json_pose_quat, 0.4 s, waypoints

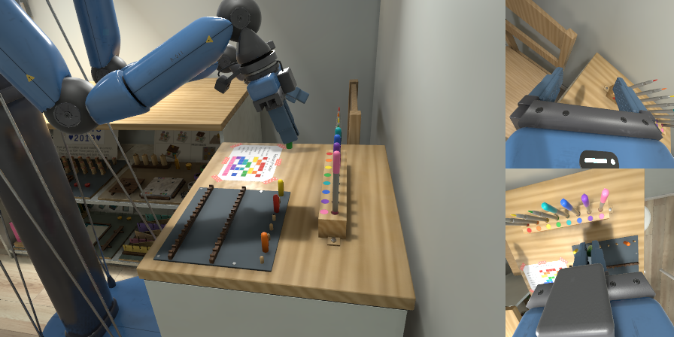R 577 -40 993, 34 1 -94, 1 -100 -1, 11. L 551 309 950, 82 18 -54, 38 -88 29, 94. Base. Camera 676 -674 1273, -24 85 -48, 97 22 -9
{"right": {"position": [0.577, -0.040, 0.993], "rotation": [0.003, -0.985, -0.003, -0.175], "gripper": 0.011}, "left": {"position": [0.551, 0.309, 0.950], "rotation": [0.033, 0.843, 0.246, 0.477], "gripper": 0.094}, "base": [0.000, 0.000, 0.000]}

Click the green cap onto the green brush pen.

{"right": {"position": [0.622, 0.037, 1.023], "gripper": 0.000}}
